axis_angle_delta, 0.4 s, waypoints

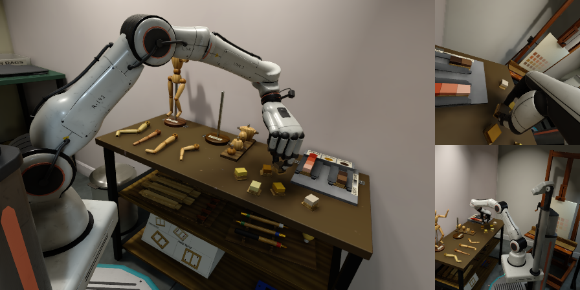R 297 -603 75, -6 0 -100, -92 -38 6, 11, tips 21 42 176, 23 85 178, 10 64 89, -14 61 80, -31 60 73. Base. Camera -404 -333 450, 90 -7 -43, -3 -99 11

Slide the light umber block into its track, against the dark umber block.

position: -3.5 -13.7 -0.3; rotation: -0.06 -0.04 1.00 26.3; gripper: 0.0; thumb: 0.3 2.2 -0.6; index: 0.3 -2.0 -0.8; middle: 0.0 0.0 0.0; ring: 0.0 0.0 0.0; little: 0.1 0.0 0.0
